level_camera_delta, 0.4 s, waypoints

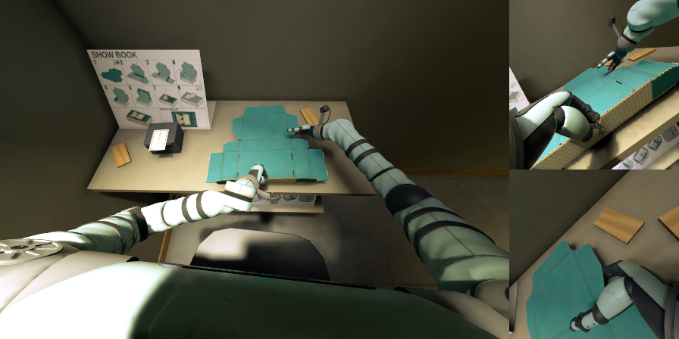R 148 556 487, -95 26 17, 31 73 61, 70, tips 12 -2 105, 18 81 105, 4 80 105. L 31 544 252, 34 93 10, -1 11 -99, 0, tips 13 -34 104, 18 -43 106, 4 -44 105. Base. Head 6 56. Camera 602, -1 88 47, 100 1 0

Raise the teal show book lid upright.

R500501500500500500501t500500500i500500500m499502500 L500516500500500500500t500497499i499502499m500500500 B500500500
